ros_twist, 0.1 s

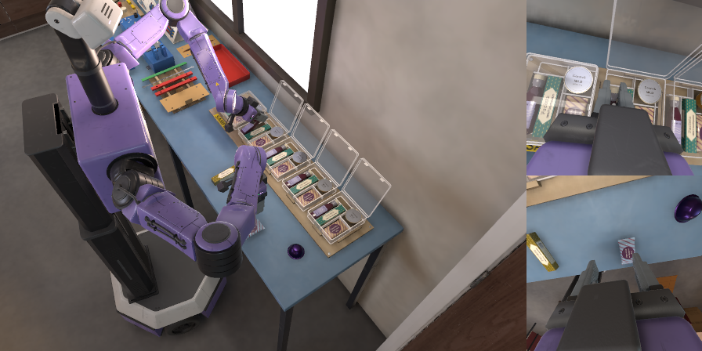R 368 -222 109, 0 0 -100, 21 -98 0, 64. L 542 150 62, 66 14 -74, 21 -98 0, 16. Base. Camera 164 -866 1186, 20 55 -81, 93 -36 -1

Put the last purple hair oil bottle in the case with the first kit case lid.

right_twist: {linear: {x: 0.000, y: 0.000, z: 0.000}, angular: {x: 0.00, y: 0.00, z: 0.00}}
right_gripper: {position: 0.064}
left_twist: {linear: {x: 0.000, y: 0.000, z: 0.000}, angular: {x: 0.00, y: 0.00, z: 0.00}}
left_gripper: {position: 0.010}
cmd_vel: {linear: {x: 0.000, y: 0.000}, angular: {z: 0.00}}
